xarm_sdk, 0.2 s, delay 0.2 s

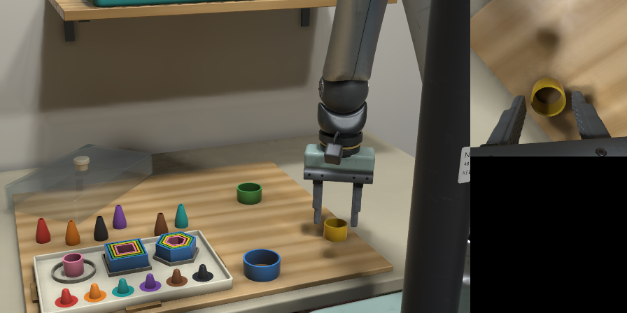R 392 -2 47, 0 0 -100, 50 86 0, 50. Base. Camera -519 507 537, 88 -32 -35, -34 -94 0
arm.set_servo_cartesian([392.0, -2.0, 47.1, 179.8, 0.0, 149.7])
arm.set_gripper_position(384)
base.move(0.0, 0.0, 0.0)

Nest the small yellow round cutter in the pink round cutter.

arm.set_servo_cartesian([391.7, -1.6, 32.6, 179.8, 0.1, 149.7])
